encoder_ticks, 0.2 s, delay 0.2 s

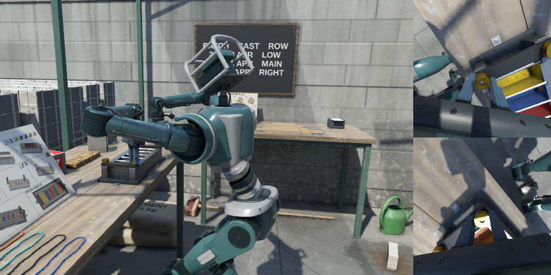R joints 112 36 -106 99 -73 86 160, 458 -149 95, -2 -1 -100, -98 18 1, 27. L joints 112 50 -99 125 -74 88 -38, 352 170 96, 0 0 -100, 93 -37 0, 27. Torso joints 257. Base. Camera -505 1159 475, 45 -87 -21, -88 -47 2
3319,2459,844,3177,1222,3024,3873,27,3321,2615,916,3474,1203,3049,1616,27,257,0,0,2048

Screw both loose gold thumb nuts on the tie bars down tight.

3289,2460,885,3175,1195,3048,3479,42,3320,2616,916,3473,1203,3049,1617,23,257,0,0,2048
